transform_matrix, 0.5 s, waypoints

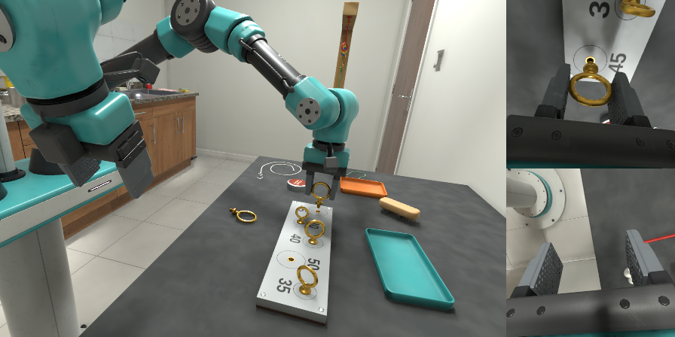R 520 -226 197, 0 39 -92, 100 0 -1, 72. L 771 138 76, -1 -1 -100, -100 8 1, 44. Camera 773 -498 331, -24 91 -33, 96 28 6
right matrix: 0.006 1.000 -0.003 0.520 0.920 -0.005 0.393 -0.226 0.393 -0.005 -0.920 0.197; gripper: 0.072
left matrix: -0.082 -0.997 -0.007 0.771 -0.997 0.082 -0.009 0.138 0.010 0.006 -1.000 0.076; gripper: 0.044

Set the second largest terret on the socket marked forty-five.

right matrix: 0.006 1.000 -0.003 0.520 0.920 -0.004 0.393 -0.226 0.393 -0.005 -0.920 0.198
left matrix: -0.082 -0.997 -0.009 0.771 -0.996 0.082 -0.019 0.142 0.020 0.007 -1.000 0.063; gripper: 0.034
